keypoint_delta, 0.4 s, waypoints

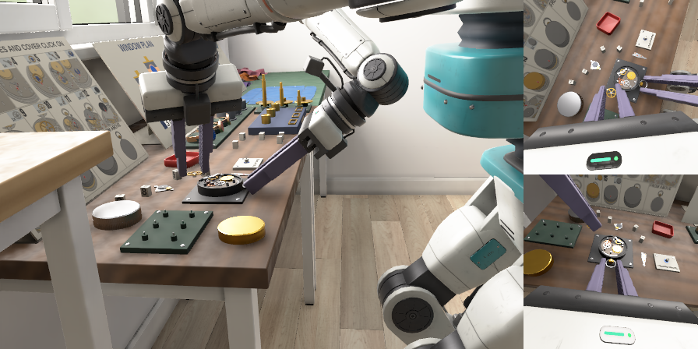R -26 253 749, -78 62 13, 16 0 99, 24. L -119 205 707, -14 85 51, 95 -2 31, 23. Base. Camera 272, -2 31 95, 100 6 0

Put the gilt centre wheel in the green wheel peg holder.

R500500500501499511498499490 L493502465456497498472495482 B500500500
